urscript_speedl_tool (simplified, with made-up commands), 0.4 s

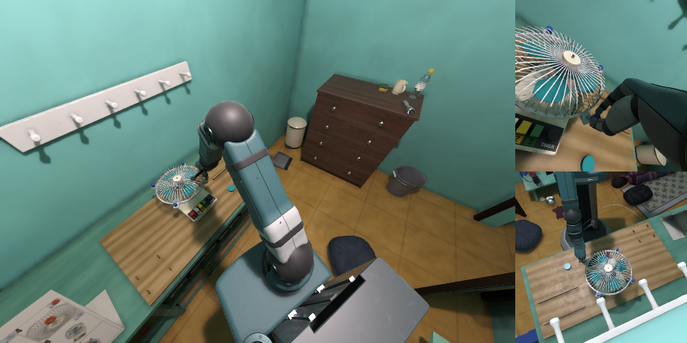R -271 698 553, 0 100 0, -61 0 79, 3, tips 15 34 124, 16 59 125, 7 45 63. Base. Camera 1666, 0 77 64, 100 0 0

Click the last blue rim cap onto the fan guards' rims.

speedl(in_tool([0.006, 0.006, 0.010, 0.00, 0.01, -0.01]), a=5)
rq_move(255)
set_thumb([0.000, 0.000, 0.000])
set_index([0.000, 0.000, 0.000])
set_middle([0.000, 0.000, 0.000])
set_base([0.000, 0.000, 0.000])
